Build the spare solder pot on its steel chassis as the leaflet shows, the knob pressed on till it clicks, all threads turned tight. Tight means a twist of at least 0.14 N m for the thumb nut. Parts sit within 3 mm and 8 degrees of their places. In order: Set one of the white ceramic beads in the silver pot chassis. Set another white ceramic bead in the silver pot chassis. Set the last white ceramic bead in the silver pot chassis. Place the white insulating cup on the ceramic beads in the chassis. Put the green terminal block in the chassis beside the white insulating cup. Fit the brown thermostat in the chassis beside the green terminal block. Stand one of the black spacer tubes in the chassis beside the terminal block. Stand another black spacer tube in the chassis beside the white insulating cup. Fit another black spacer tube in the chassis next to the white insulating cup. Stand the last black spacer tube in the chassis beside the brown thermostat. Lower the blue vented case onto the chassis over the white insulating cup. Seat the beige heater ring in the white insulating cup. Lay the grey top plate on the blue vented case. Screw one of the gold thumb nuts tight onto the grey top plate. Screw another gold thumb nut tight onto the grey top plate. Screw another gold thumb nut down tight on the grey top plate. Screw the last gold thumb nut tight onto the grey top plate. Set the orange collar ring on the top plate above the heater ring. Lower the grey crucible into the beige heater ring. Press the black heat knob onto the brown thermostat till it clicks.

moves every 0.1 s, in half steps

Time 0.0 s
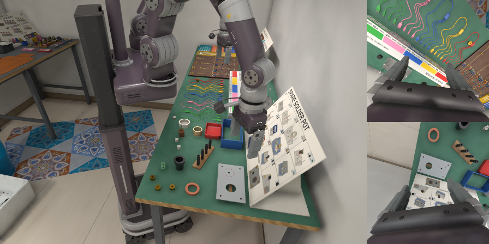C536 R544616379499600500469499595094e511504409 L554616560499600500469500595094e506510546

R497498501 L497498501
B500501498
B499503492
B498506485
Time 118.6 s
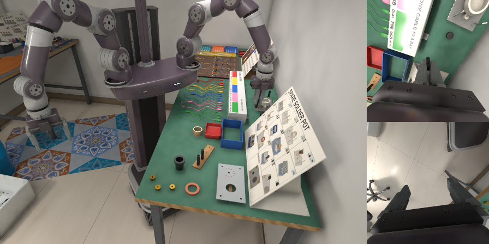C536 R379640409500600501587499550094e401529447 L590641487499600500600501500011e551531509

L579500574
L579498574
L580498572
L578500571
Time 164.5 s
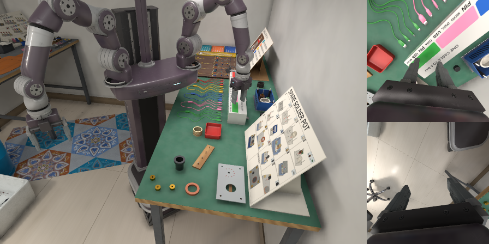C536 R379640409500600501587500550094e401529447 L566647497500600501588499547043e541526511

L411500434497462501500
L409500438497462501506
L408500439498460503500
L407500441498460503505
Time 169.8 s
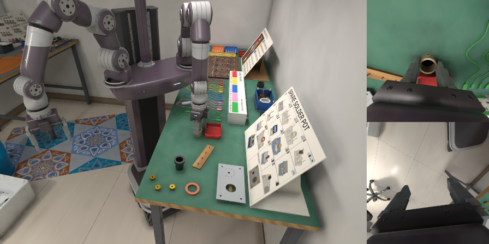C536 R379640409500600501587499550094e401529447 L516667464500600501533499594043e514542479

hold
hold
L501480503
L501456503
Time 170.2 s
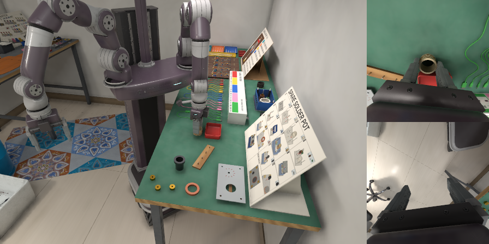C536 R379641409500600501587499550094e401529447 L516664464500600501533499594043e514540480

L501428503
L504408505
L521406516
L541422528
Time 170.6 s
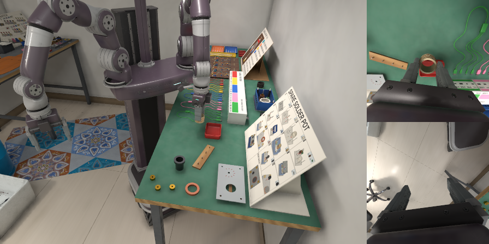C536 R378640409500600501587499550094e401529447 L519646466500600500533500594043e513526493

L568454543
L586484555
L595498560
L595500563
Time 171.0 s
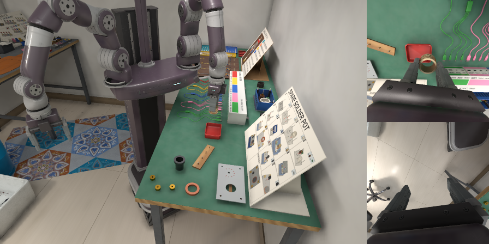C536 R379640409500600501587499550094e401529447 L537643477499600500533501594043e522522502

L594500564
L595500563
L595498563502502497500
L594498562
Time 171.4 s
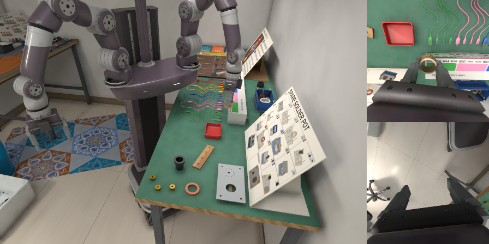C536 R379640409500600501587499550094e401529447 L557643490499600499534501594043e532522509

L595500563
L594500564
L592500563
L594500562
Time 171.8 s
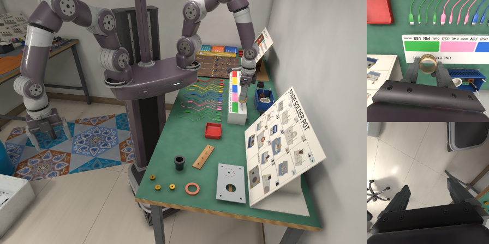C536 R379640409500600501587499550094e401529447 L577643502499600499534501594043e543525516

L594500562
L595498563
L594498564
L592500563
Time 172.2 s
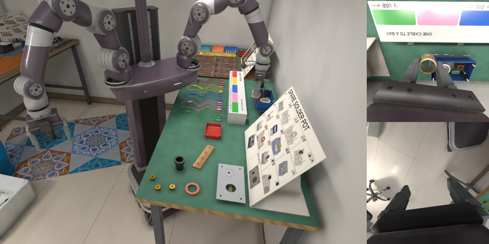C536 R379640409500600501587499550094e401529447 L597643515499600499534501594043e554529523

L592502561
L587508557
L565530543
L538552526
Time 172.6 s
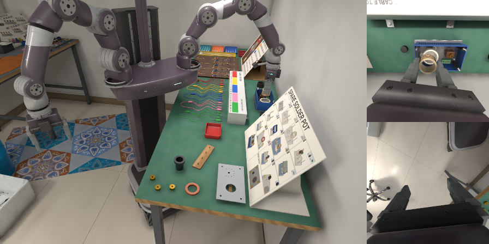C536 R379640409500600501587499550094e401529447 L613648525499600499534501594043e565538528

L516552512
L504540505
L499522502
L499506502
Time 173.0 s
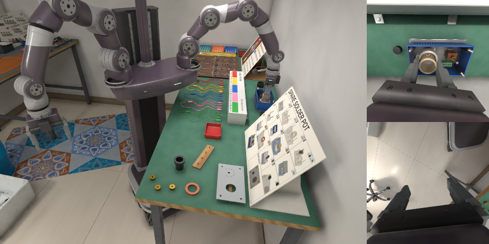C536 R379640409500600501587499550094e401529447 L614655526500600500534500594043e569544529

hold
hold
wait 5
L499504502
L497510501
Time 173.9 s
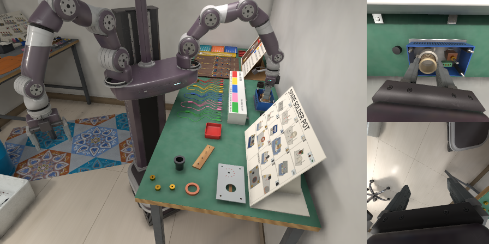C536 R379640409500600501587499550094e401529447 L614656526500600500534500594043e569545529

L497516501498500499500
L500520500
L499524502
L497526501
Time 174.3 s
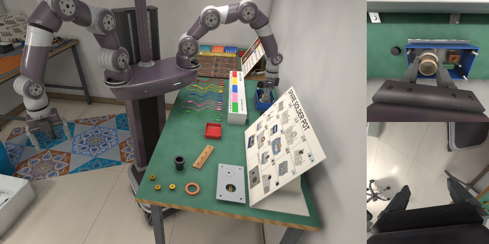C536 R378640409500600501587499550094e401529447 L614659526501600499534501594043e570547529

L499518502
L499514502502500501510
L499510502502500501509
hold
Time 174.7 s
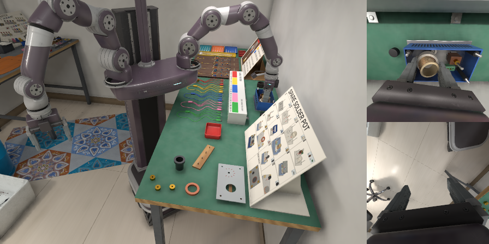C536 R379640409500600501587499550094e401529447 L614661526500600499534501594052e571548529

hold
hold
hold
hold
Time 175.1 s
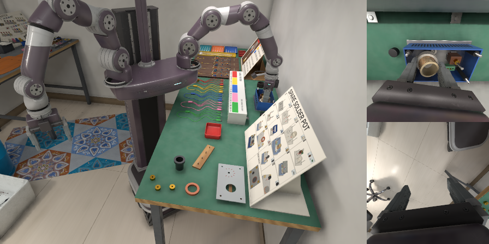C536 R379640409500600501587499550094e401529447 L614661526500600499534501594052e571548529

L499494502
L500490500
L498488499
L498488499
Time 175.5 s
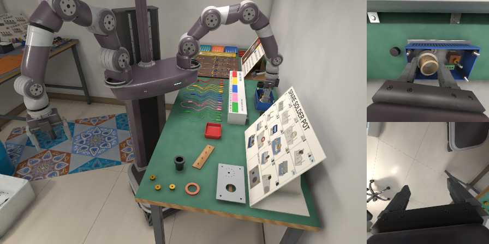C536 R379640409500600501587499550094e401529447 L614659526500600499534501594052e571547529

hold
hold
L499498502500500500497
hold
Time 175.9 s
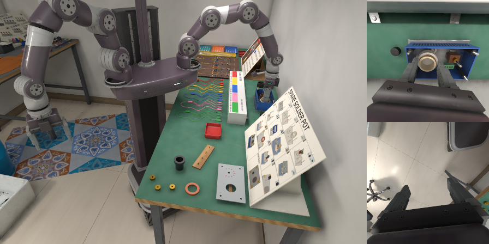C536 R379640409500600501587499550094e401529447 L614659526500600499534501594049e570547529

L499498502500500500497
hold
L500498500500500500497
hold
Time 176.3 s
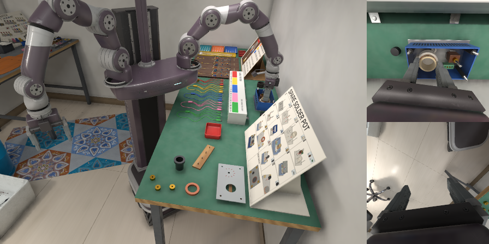C536 R379640409500600501587499550094e401529447 L614659526500600499534501594043e570547529

L499500502500500500497
hold
L499498502500500500497
hold
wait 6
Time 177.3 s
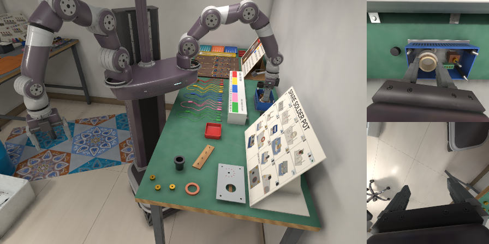C536 R379640409500600501587499550094e401529447 L614659526500600500534500594043e570547529

L498498499499500497511
hold
L499498502500500500500
L499500502
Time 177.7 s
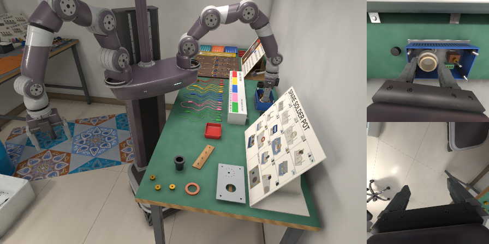C536 R379640409500600501587499550094e401529447 L614659526501600499534500594054e570546529

hold
hold
hold
L497478501
L495458497500502500500
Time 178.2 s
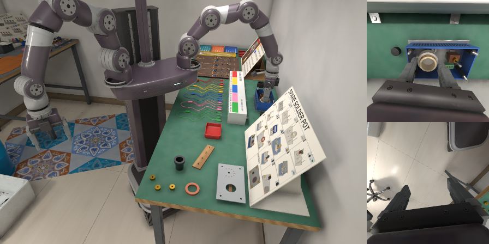C536 R379640409500600501587499550094e401529447 L614657526501600499534500594054e570545529

L476450478500510500500
L457454456500518500500
L442470438500524500500
L433490427499528502500
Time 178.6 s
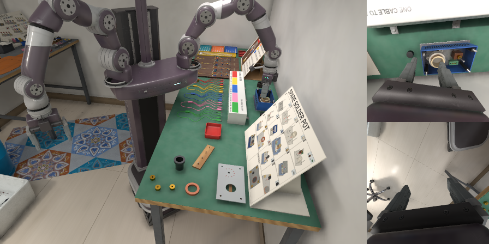C536 R379640409500600501587500550094e401529447 L606648517501600500545500589054e562536524

L426500422499530502500
L426502422501532503500
L426500422499532502500
L424500421499532502500
